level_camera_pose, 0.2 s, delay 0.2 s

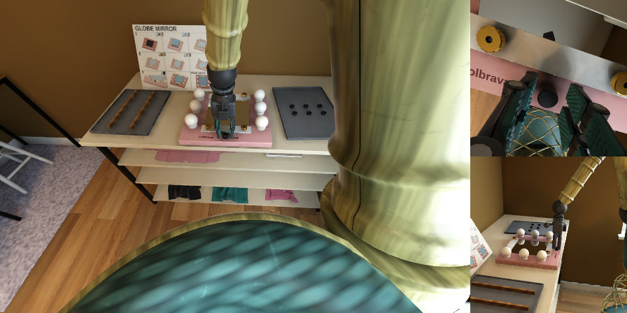R -39 459 482, -1 100 0, 100 1 -1, 36. Base. Head -19 52. Camera 521, 0 79 61, 100 0 0
R490615370499600500600501499036 B500500500 E500500

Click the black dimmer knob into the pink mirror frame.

R499600370499600501600501499076
